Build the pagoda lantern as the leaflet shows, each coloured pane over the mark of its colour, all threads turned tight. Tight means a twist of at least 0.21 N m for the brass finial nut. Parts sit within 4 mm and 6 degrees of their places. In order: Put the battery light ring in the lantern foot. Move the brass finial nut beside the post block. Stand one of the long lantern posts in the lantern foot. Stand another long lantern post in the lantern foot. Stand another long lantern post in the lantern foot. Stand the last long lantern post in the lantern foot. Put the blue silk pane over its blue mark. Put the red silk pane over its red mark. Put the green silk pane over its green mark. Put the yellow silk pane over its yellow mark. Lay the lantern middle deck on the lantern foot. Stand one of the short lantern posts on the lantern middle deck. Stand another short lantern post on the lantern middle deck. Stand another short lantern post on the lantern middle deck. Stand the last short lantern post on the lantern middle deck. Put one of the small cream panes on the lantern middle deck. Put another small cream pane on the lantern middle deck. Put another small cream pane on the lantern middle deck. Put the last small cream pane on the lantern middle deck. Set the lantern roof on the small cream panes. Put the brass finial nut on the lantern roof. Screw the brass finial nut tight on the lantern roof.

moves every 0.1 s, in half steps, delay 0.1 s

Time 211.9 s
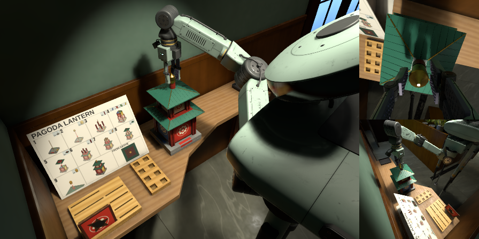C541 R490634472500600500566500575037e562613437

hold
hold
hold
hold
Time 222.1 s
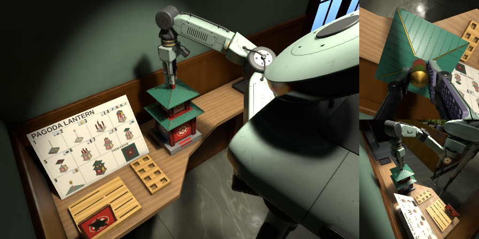C541 R490635472500600500442500419027e565601431

R499502502501610498500e500500500
R499502502501612498500
R499502502501612498500e499498497
R501502503501610498500e498506503
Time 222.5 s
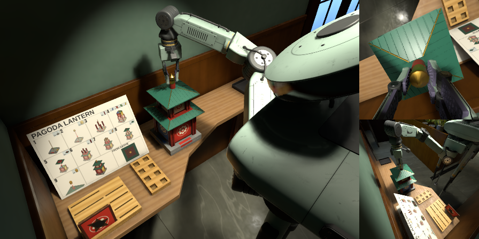C541 R490635472500600500401500489027e565600431

R501502503501610498500
R501502503501612498500e499502502
R501502503501608498500
R501502503501610498500e498506503
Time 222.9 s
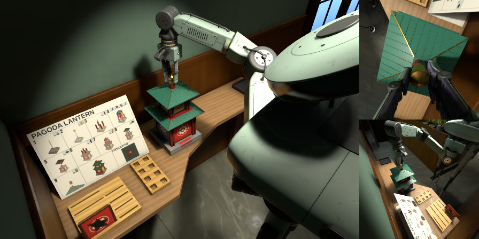C541 R490635472499600500425500566027e566601431

R501502503500612500500
R502502501500610500500
R502502501500604500510
R502502501500566500509
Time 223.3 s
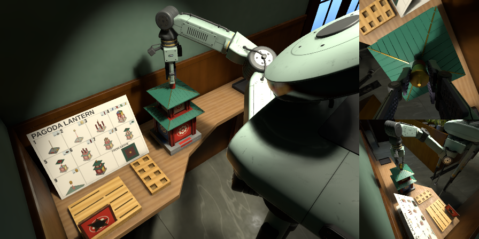C541 R490635472500600500497500600027e565600430

hold
hold
hold
hold
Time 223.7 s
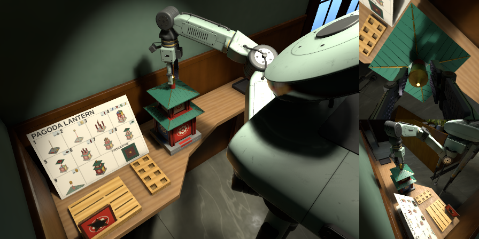C541 R490635472500600500526500596037e566599430

hold
R500500500500454500500e498504503
R500500500498408499500
R500500500500390500500e498524515
R499500502500390500500
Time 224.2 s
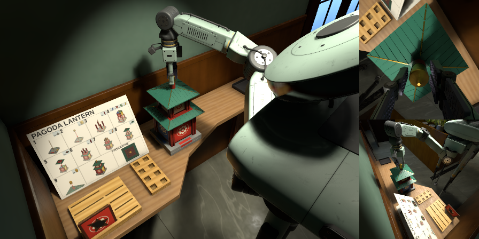C541 R490635472500600500503500600037e565601431

R500500500500390500500e496524514
R500500500500388500500
R500500500500388500500e496522511
R500500500500386500500
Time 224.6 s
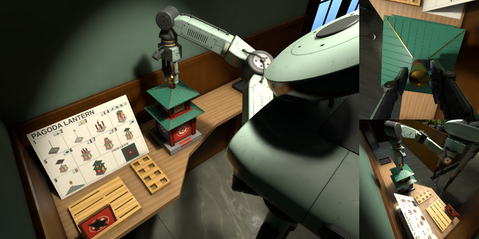C541 R490635472500600500422500562037e565606434

R500500500500388500500e494518510
R500502500500388500500
R500500500500388500500e496502502
R500500500501388498500e499492497
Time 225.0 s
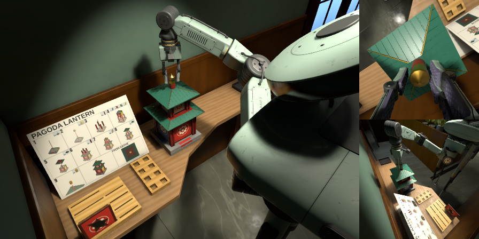C541 R490635472499600500401499483037e564611436

R500500500501390498500
R500502500500390500500e500500500
R500502500498390499500e501490494
R501498498500388500500
